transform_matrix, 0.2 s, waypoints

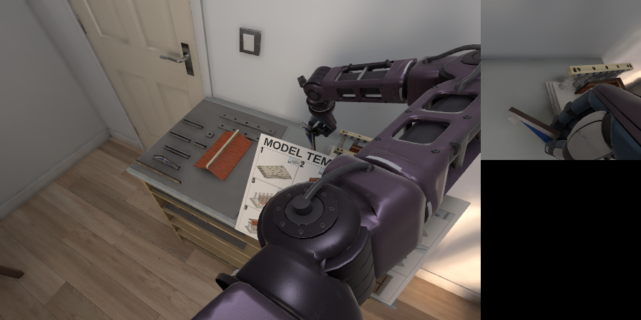R 179 -603 157, 28 11 -95, -65 -71 -27, 4, tips 13 31 105, 20 47 106, 6 47 106, -9 34 53, -18 33 49. Base. Head -56 50. Camera 92 -68 615, 36 -53 -77, -83 -56 0
matrix: 0.707 -0.651 0.278 0.179 -0.696 -0.709 0.111 -0.603 0.124 -0.272 -0.954 0.157; gripper: 0.004; thumb: 0.013 0.031 0.105; index: 0.020 0.047 0.106; middle: 0.006 0.047 0.106; ring: -0.009 0.034 0.053; little: -0.018 0.033 0.049
base: 0.000 0.000 0.000
head: -0.981 0.877

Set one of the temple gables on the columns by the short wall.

matrix: 0.622 -0.739 0.258 0.124 -0.774 -0.629 0.066 -0.620 0.114 -0.241 -0.964 0.162; gripper: 0.000; thumb: 0.013 0.034 0.104; index: 0.019 0.046 0.105; middle: 0.005 0.045 0.105; ring: -0.009 0.034 0.054
head: -0.978 0.876
